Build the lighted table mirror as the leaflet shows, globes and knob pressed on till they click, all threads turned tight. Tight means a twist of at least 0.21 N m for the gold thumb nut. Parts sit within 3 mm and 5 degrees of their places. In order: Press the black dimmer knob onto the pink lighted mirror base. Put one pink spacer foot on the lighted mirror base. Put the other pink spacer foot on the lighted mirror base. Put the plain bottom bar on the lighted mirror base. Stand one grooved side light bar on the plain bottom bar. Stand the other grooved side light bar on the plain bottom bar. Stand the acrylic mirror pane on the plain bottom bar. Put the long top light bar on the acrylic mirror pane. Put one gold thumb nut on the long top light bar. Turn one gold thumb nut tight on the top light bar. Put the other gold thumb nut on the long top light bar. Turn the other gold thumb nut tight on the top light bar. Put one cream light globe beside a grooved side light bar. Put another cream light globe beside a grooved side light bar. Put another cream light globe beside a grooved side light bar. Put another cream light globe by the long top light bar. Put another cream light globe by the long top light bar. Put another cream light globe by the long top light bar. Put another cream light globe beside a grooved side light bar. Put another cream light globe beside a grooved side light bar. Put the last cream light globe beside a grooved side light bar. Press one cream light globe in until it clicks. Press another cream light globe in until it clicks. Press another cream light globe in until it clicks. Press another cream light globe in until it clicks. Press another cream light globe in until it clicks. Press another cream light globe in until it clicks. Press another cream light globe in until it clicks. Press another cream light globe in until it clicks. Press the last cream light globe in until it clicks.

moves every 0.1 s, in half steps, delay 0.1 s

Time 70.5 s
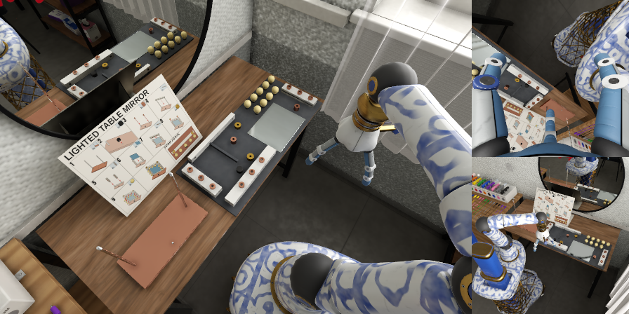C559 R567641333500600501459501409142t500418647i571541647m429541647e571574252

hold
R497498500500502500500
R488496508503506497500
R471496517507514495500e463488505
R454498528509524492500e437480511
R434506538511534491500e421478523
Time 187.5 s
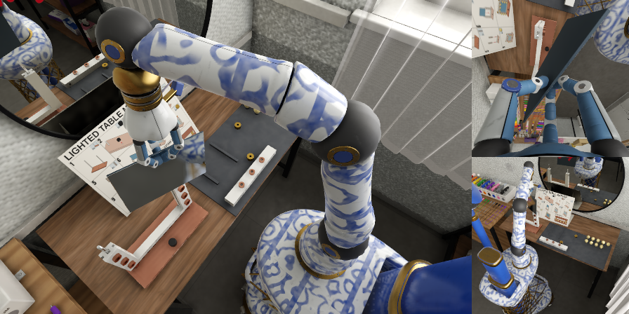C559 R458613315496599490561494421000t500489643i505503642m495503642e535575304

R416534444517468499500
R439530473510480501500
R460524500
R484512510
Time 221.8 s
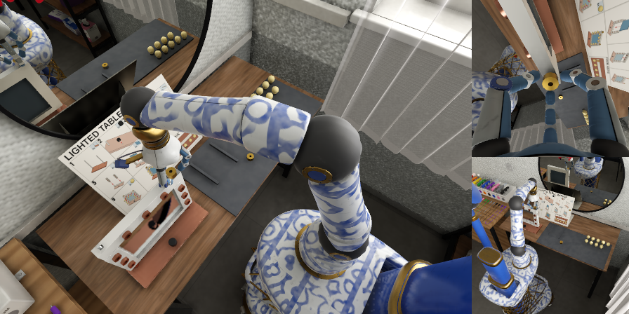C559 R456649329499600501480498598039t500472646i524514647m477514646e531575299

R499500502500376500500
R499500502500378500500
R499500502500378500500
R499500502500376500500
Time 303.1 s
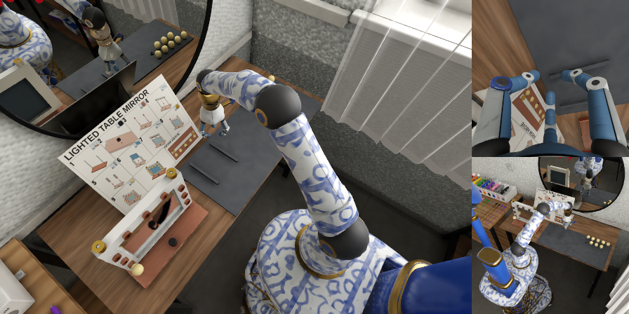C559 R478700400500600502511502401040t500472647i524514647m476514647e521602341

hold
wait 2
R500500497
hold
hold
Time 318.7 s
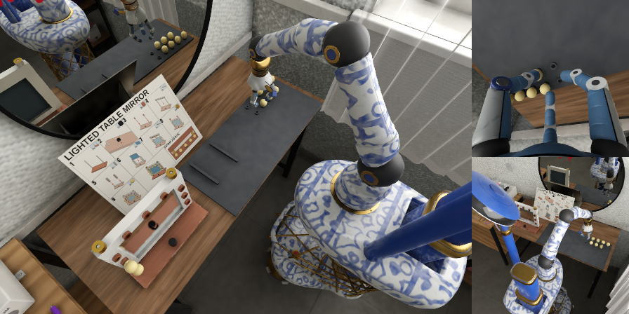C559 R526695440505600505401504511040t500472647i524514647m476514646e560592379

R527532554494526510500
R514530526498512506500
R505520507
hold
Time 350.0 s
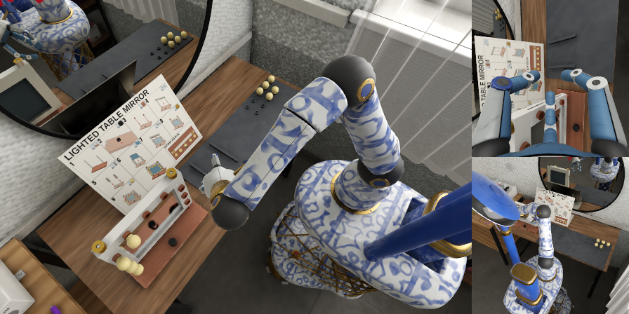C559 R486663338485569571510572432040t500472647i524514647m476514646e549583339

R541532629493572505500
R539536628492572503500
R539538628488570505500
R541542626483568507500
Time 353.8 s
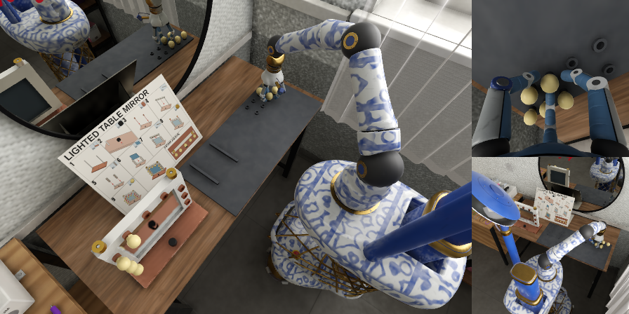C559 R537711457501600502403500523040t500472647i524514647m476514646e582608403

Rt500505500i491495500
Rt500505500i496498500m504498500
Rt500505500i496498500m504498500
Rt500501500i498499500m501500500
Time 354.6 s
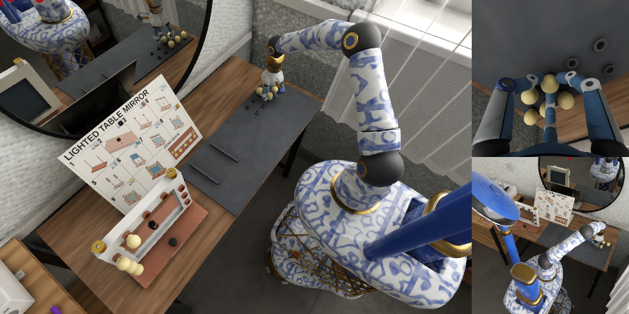C559 R537711457500600502403500523026t500479646i517510646m481511646e582608403

Ri486492493
Ri486493493
hold
R500498500m512492494
R500488500
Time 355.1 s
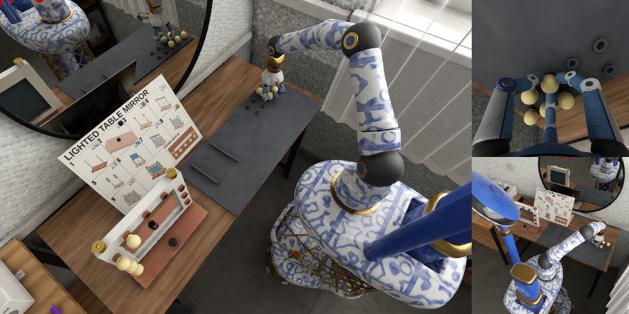C559 R537711457501600502403500523025t500480646i517509646m481511646e582608403

R498476499
R492462491501494498500
R484454478501486496500
R467446452504468493500
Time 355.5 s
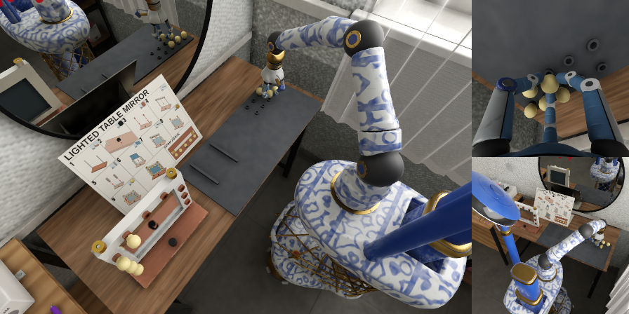C559 R536704455502600503402501519025t500479646i517510646m481511646e582603400

R453442426505450491500
R441442403508436488500
R439444390509428487500
R440448383510422485500
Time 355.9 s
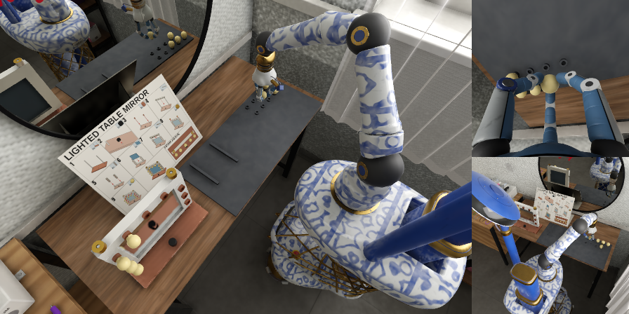C559 R526693440507599509402508483025t500479646i517510646m481511646e579595392

R446452380512418486500e487452436
R451456380513416485500e492456437
R454458380513418485500
R456462381513418482500
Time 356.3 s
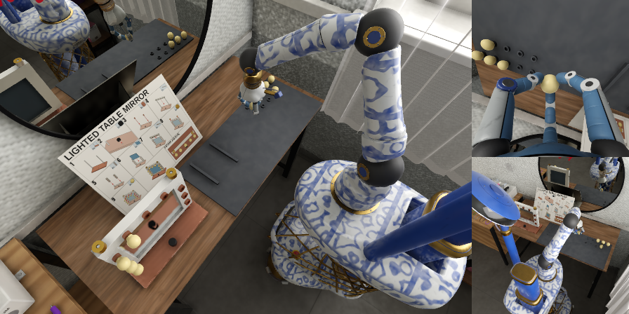C559 R513683412508596526434524428025t500479646i517510646m481511646e575582374

R457464382513418482500
R456466381514418481500
R455468378516420482500
R454468377519422479500
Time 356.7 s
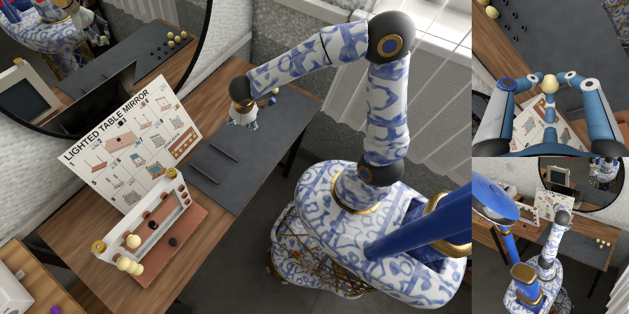C559 R505676390503592538482538409025t500480646i516510646m481511646e573578364

R454470374520424477500e472500468
R454470371521428479500i487492493m513494494e463506473
R454470371524430479500
R454472371528430480500
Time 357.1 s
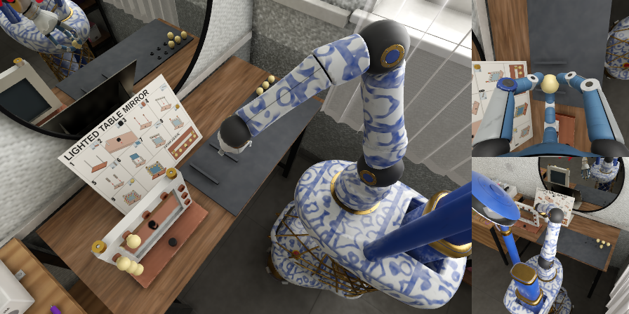C559 R493669361492584553542551425025t500480646i516510646m481510646e565578354

R452474373531430482500
R453476378534432485500
R450478381537434488500
R447482381539436492500i488491493e436534446
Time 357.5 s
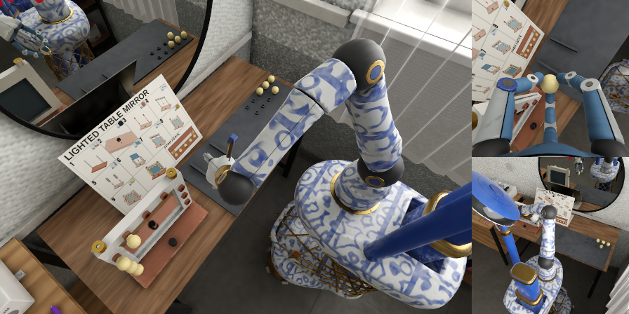C559 R484663338475573563573557463025t500480646i516510646m481511646e555581348

R446486380542438494500e438538440
R446488380544440499500e443540431
R444490379544442501500e453538426
R444490382541444504500e461538426
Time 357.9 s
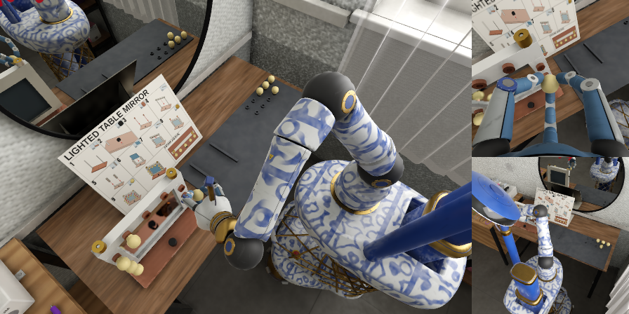C559 R470659309446551566580557521025t500479646i516509646m481511646e540591331

R441492392539448505500e469538435
R433494425532458507500e475534456
R427496462524468506500
R439498500513482503500
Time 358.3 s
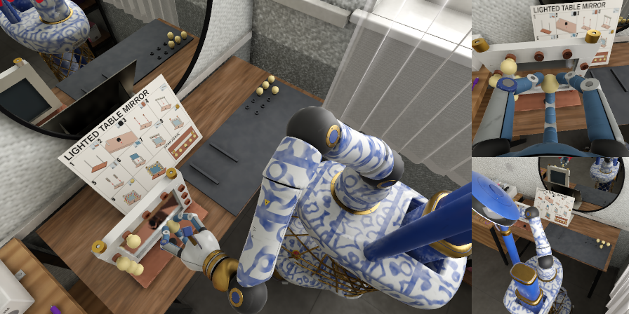C559 R458657293427536559568550554025t500479646i516509646m481511646e535597321

R457498518
R477500520499498502500
Rt500506497i492494495m509497496
R499500504
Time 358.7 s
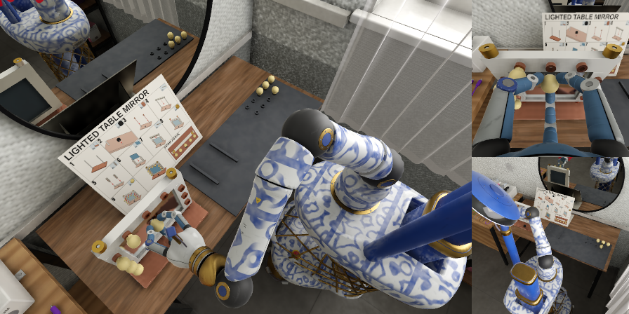C559 R450657294424533556564548559025t500479646i517509646m481511646e533599322

hold
Ri491494496m508496497
hold
R497500503
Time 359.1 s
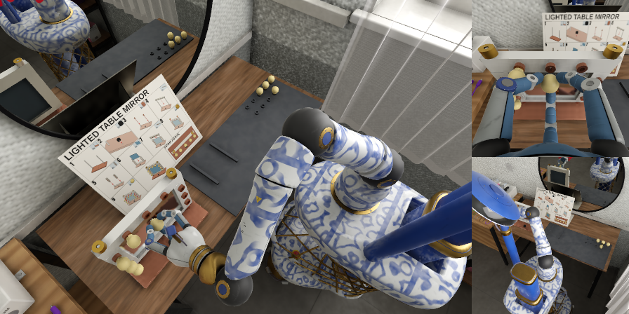C559 R450657295424533556564549559026t500479646i517509646m482511646e533599322

R491500511502500501500
R488500514
R488500511
R492498506
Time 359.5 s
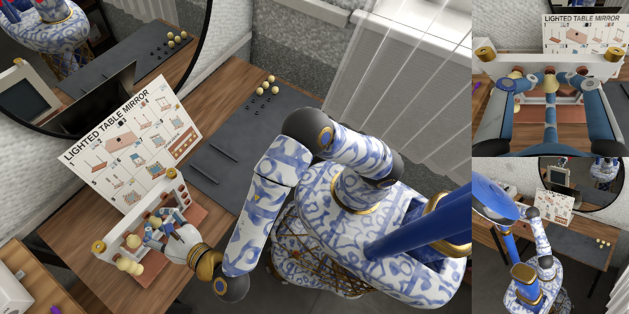C559 R448657297424532556564549560026t500479646i517509646m482511646e533599323

R496496505
R497496503500500503500
R499498502503500505500
R499502502507500514500
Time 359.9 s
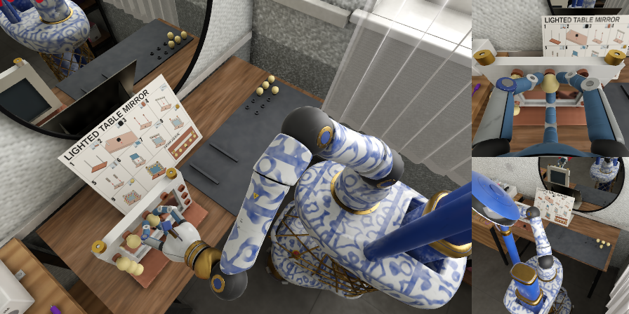C559 R447656297423531556563549560026t500479646i517509646m482511646e533599323

R500508500507502528500i490495496m507495497
R499512502496506547500e476538476
R497514503476510567500e469550478
R497514503455510575500t500508497i488493495m510494496e468550485
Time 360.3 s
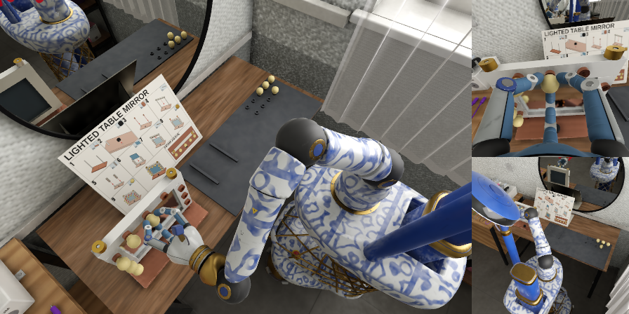C559 R447657297420512558551564557025t500479646i517510646m481511646e530603319

R496510502439506572500t500510496i487492493m511493494e480534490
R496504502432502565500m512493494e491516492
R497502503430500558500i487492493e501504493
R497500503445500542500e505496491
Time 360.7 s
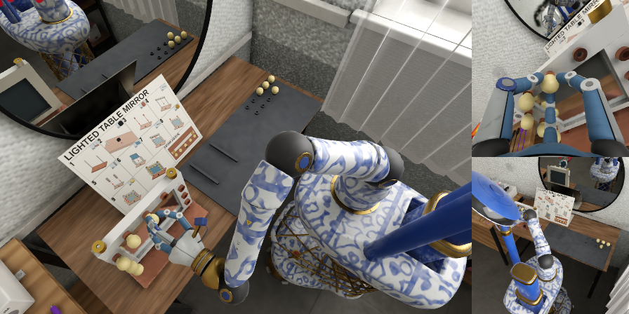C559 R446659298419497559506599513025t500479646i517509646m481511646e526610316

R497500503470500522500
hold
hold
hold
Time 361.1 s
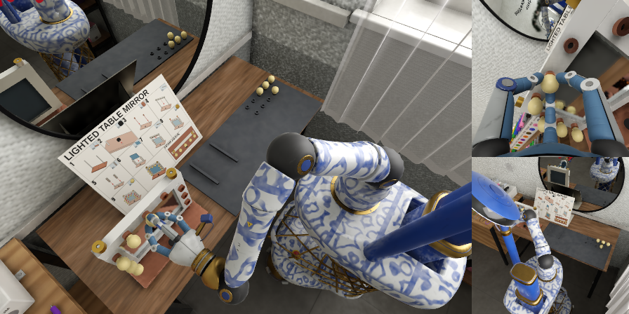C559 R446659298419497559496600500026t500479646i517509646m481511646e526610316

Rt500505498i493496497m506497497
R499498502t500499500i499500500m501500500
Ri501500500m499500500
Rt500498500i501501500m499501500
Rt500498500i502501500m498501500
Rt500497500i502501500m498501500
Rt500494500i508504500m494503500
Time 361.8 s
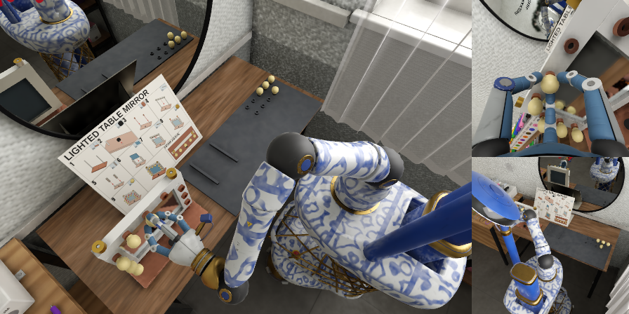C559 R446659298420497559497600500031t500476646i519511646m479512646e526610316

Ri507504500
hold
Rt500498500
hold
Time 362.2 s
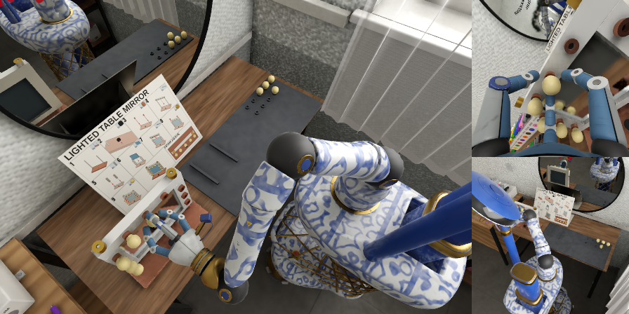C559 R446659298420497559497600500043t500471646i526514646m474515646e526610316

R503500500
R507500495
R511500491
R520500486e510492482
R528500480t500502500i498499500m501500500e519484469
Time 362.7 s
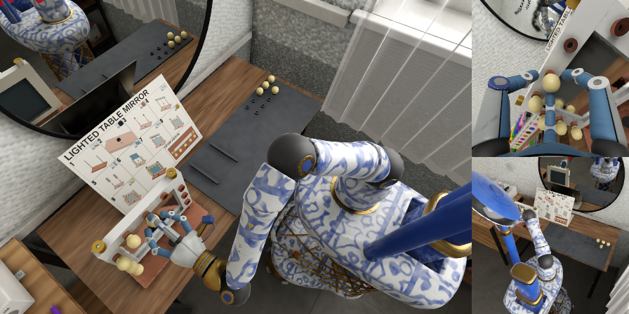C559 R448659296419497559497600500044t500470646i526515646m474515646e527609314

R538500472t500501500i497499499m502499500e523482462
R545500473498502496500t500505498i492496497m507496498e525482466
R557498499495510485500t500499500i499500500m500500501e526468491
R563498534488516474500t500503499i496498499m504498499
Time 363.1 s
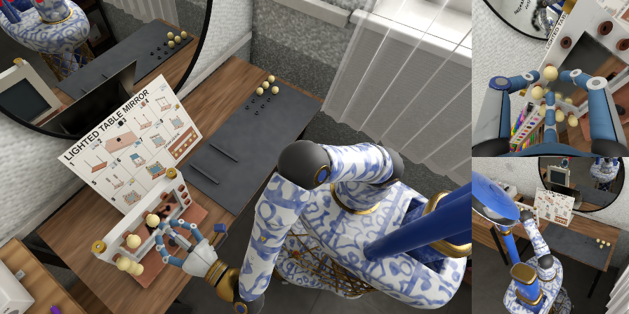C559 R458659292421502561501600499035t500473645i521512645m478513645e532604308

R557496577482522463500t500499502i503502502m498501502
R549500610476526458500t500501500i498499500m503498499
R549502626469526457500t500499501i503502501m498501501
R553506627465526458500
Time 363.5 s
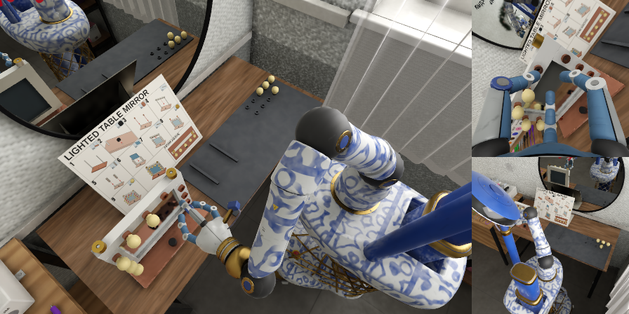C559 R468660309433527569523596484036t500473646i522513646m478513646e538594318

R559510624461528463500
R561516621457532467500e580448579
R561520621456536474500e577458567
R560524622459542483500
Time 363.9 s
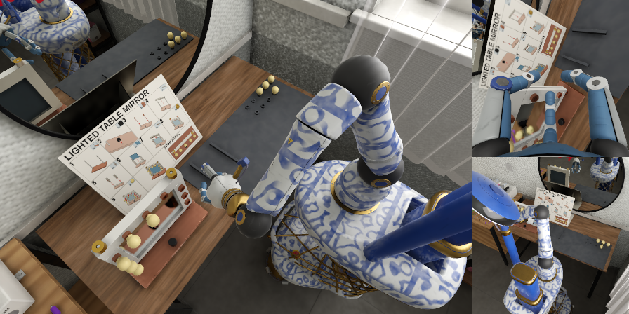C559 R483665338460564566539577449040t500472646i524514646m476514647e558578339

R552528623464548490500
R545532625471552493500
R538534627477556496500
R536536628480558496500
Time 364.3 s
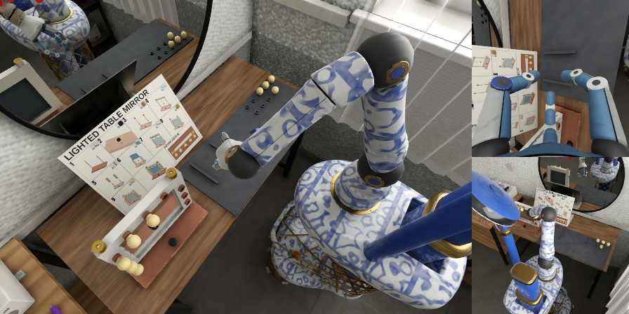C559 R492672361483578560522562425040t500472646i524514646m476514647e564576345

R536534628480560498500
R536532628480564498500
R535530630479566500500
R535530632478566504500
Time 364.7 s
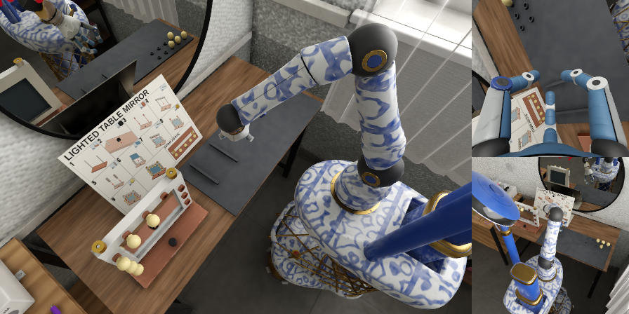C559 R501679387509587549486549414040t500472646i524514646m476514647e563579356

R537528634478566507500e503538585
R535526632478564510500
R534528634480562514500
R535526632483558517500
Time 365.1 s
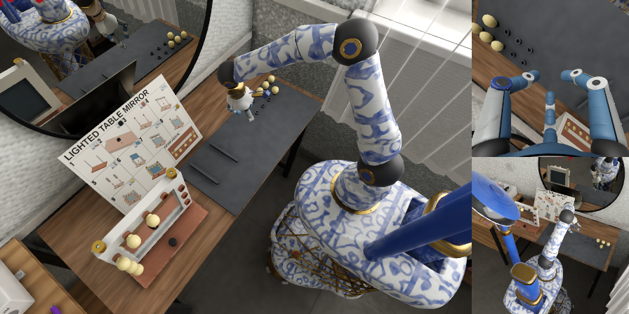C559 R510686418522595522440531426040t500472646i524514646m476514647e563590378

R538526632486554519500
R541526632487550521500
R545528630491546522500
R546530626494544522500
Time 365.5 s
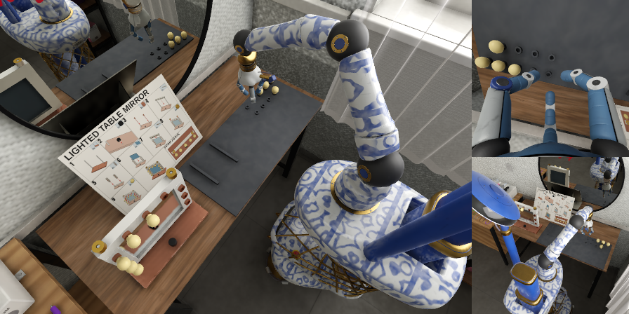C559 R519691445513599505414514452040t500472646i524514646m476514647e568601393

R542532609497536521500
R538534590500528518500
R525534557501518511500
R512534526502508504500
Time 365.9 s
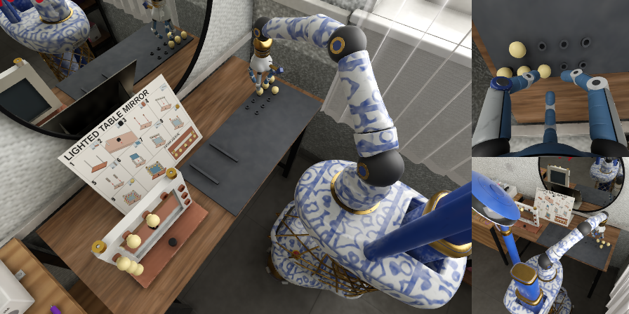C559 R526697463502600501405502470040t500472646i524514646m476514647e573610402

R502522507
hold
R500498497502500501500
R498498499
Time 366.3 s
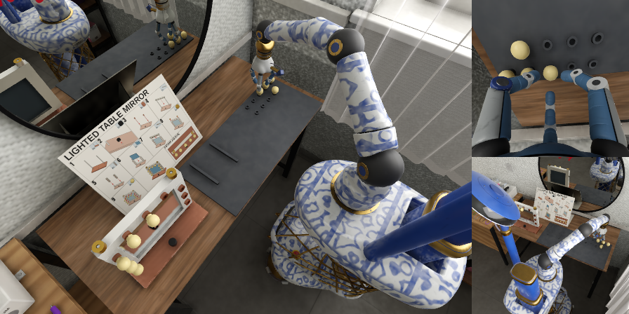C559 R527701465501600502404501472040t500472646i524514646m476514647e574613404

hold
R500504500
R500520500
R500538500
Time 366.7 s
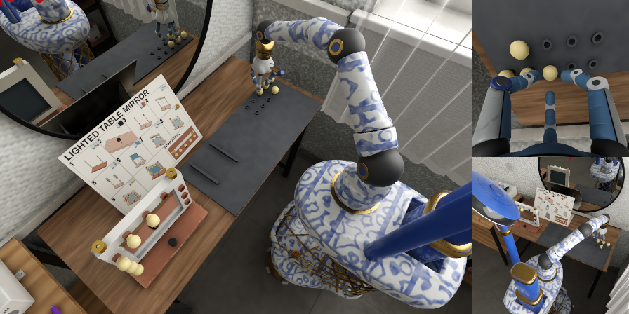C559 R527703465500600502404501472040t500472646i524514646m476514647e574613404

R500546500e499524513
R500540500e501522511
R500522500e500512506
R500508500e499504502
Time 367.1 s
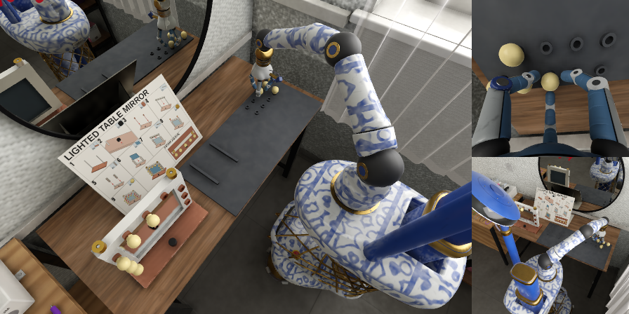C559 R527710465500600502404501472040t500472646i524514646m476514647e574617406

hold
Rt500503500i498499500m503499500
Rt500505500i494496500m505498500
Ri492495500
Rt500505500i496498500m505497500
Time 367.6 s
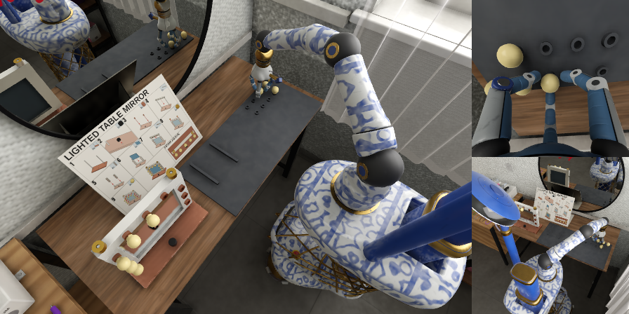C559 R527711465500600502404501472035t500475646i522513646m478513647e574617406

Rt500505500i496498500m504497500
Rt500501500i499499500m501499500
Rt500504498i493496497m506496497
Rt500508496i488493494m511493494
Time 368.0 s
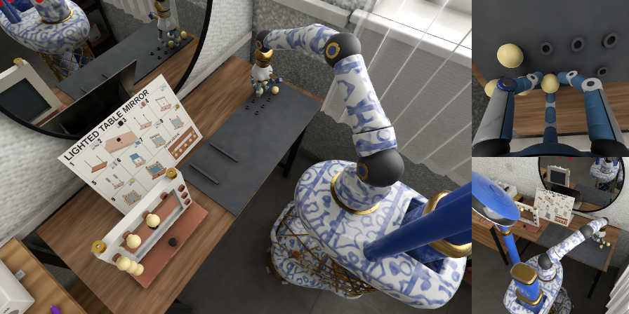C559 R527711465500600502404501472028t500478647i518511647m481512647e574617406

Rt500511495i486492492m514492492
Ri487492493m513493493
hold
Rm512493494
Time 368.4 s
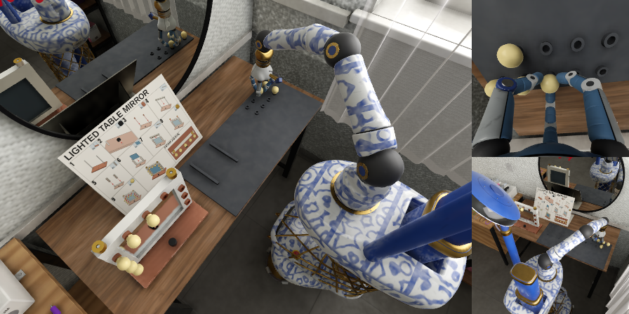C559 R527711465500600502404501472025t500479646i517510646m482511646e574617406

hold
R500498500
R500488500
R500474497
R498462490500496497500
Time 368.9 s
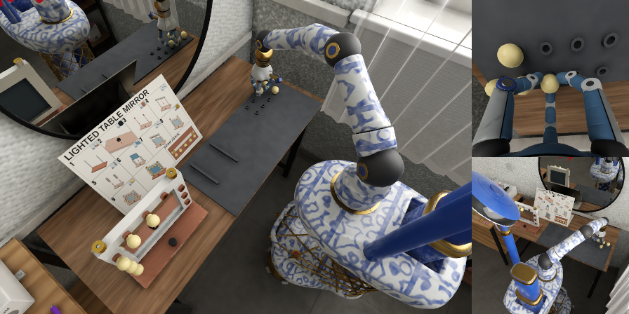C559 R527710465500600502404501472025t500479646i517509646m482511646e574617406

R493456475501488496500
R481452443504474490500
R473452410506458484500
R467452386510446480500
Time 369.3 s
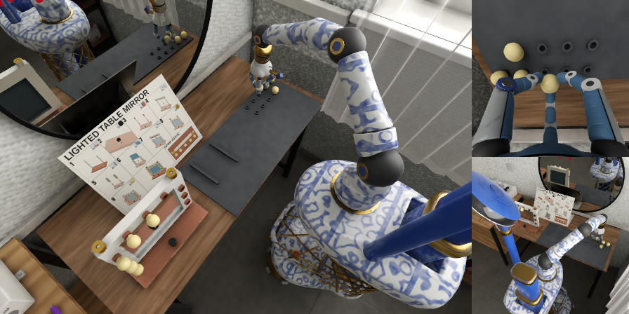C559 R525701459504600504407505463025t500479646i517509646m482511646e573609401

R465456376511438478500
R466460369514432478500
R465462368516428479500e487436421
R463464366517426480500e488446423
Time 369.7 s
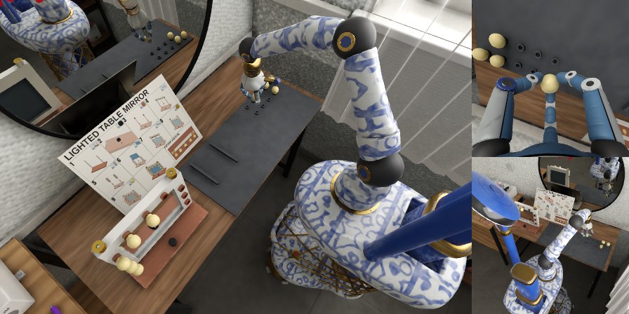C559 R517691431515597520438525426025t500479646i517509646m482511646e568590382

R461466369516424479500
R458466369516426479500
R456466371516428479500
R459466371519428479500
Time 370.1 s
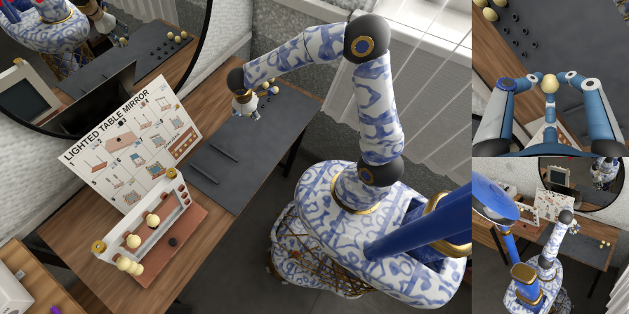C559 R509685408514592538482540410025t500479646i517509646m482511646e566583369

R459466371520430477500
R462466371521434479500i487494494
R461464372523434480500
R462464376526434480500e479498455
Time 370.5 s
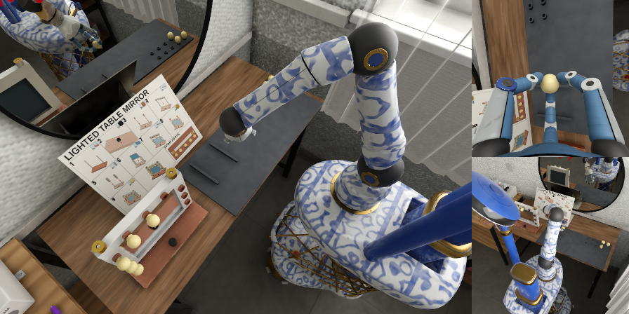C559 R500678381504583556533552421025t500479646i517509646m482511646e563579356

R460464379529434483500e475502459
R459468384530434487500e472506459
R457470385533434489500
R455472388535436491500
